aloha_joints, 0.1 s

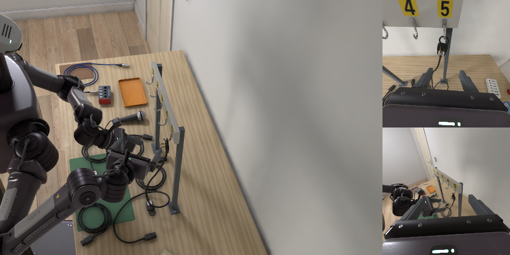R joints 105 132 -66 130 -53 53 -95, 334 -362 628, 66 65 -38, 69 -73 -4, 110. L joints 50 -5 -76 107 -33 -92 -86, 407 -221 414, 77 -33 -54, -40 -92 -1, 66. Torso joints 891. Camera -8 -1067 1606, 40 54 -74, 85 -52 8
[0.870, -0.084, -1.322, 1.869, -0.578, -1.607, -1.501, 0.60, 1.827, 2.301, -1.152, 2.265, -0.925, 0.932, -1.654, 1.00, 0.891]

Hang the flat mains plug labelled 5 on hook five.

[0.831, -0.089, -1.342, 1.935, -0.565, -1.685, -1.512, 0.60, 1.826, 2.300, -1.155, 2.265, -0.923, 0.930, -1.655, 1.00, 0.892]
